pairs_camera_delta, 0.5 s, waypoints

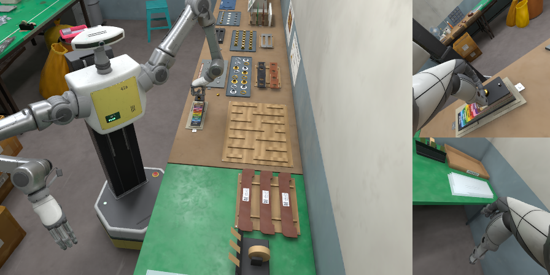R -493 322 1061, 2 73 68, 62 53 -58, 104, tips 9 -10 133, 25 112 135, 7 113 135, -11 113 131. L -44 -246 1806, 2 73 68, 99 7 -11, 0, tips 19 -44 122, 20 -58 124, 7 -47 80, -11 -43 71. Base. Camera 1139, -2 -73 -68

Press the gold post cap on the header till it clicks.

R: position x=-1 y=+1 z=+0 rotation rx=+0.0 ry=+0.0 rz=+0.0 | L: position x=+0 y=+11 z=+8 thumb thumb_x=+2 thumb_y=-19 thumb_z=-9 index index_x=+4 index_y=+18 index_z=-11 middle middle_x=+0 middle_y=+0 middle_z=-7 ring ring_x=+0 ring_y=+0 ring_z=-6 | base forward=+0 left=+0 turn_left=+0.0
